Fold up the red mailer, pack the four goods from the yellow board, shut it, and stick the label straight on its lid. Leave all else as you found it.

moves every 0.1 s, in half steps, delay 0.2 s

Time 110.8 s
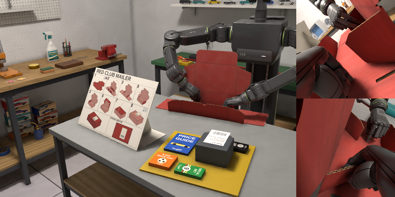C521 R562649643520593530578503438000t500548598i518540603m507551606r491536547l482536542e534577708 L597655605470595510590532469000t518463568i514458605m505464563r492466555l481468550e688579577

R477508503500484503500i496482489 Li500503499
R483512504500488503500
R488522505 Li501504499
R489530506t517527481i495478487e502506483
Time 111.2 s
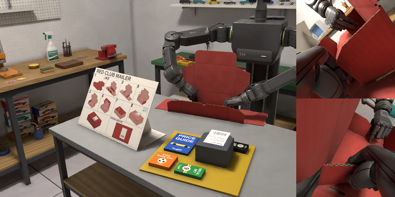C521 R558649642517593532584503447000t500547599i520544605m507552607r491536547l482536542e535578705 L597655605470595510590532469000t518463568i514456606m505464563r492466555l481468550e689579577

R491540505501496502500t517528480i495480489
R489548506 Li501506498
R489556506 Li501507498
R493498498502500499500 L493502498500500500500
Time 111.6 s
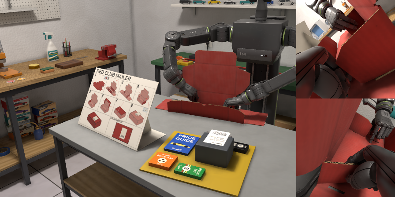C521 R558650642516594531585502448000t501547599i520545605m507552607r491536547l482536542e535577703 L597655605469595510590532469000t518463568i514456606m505464563r492466555l481468550e688579577

hold
R494486499500500500500 Li501509497
Ri496484491 Li501508497
L507504502
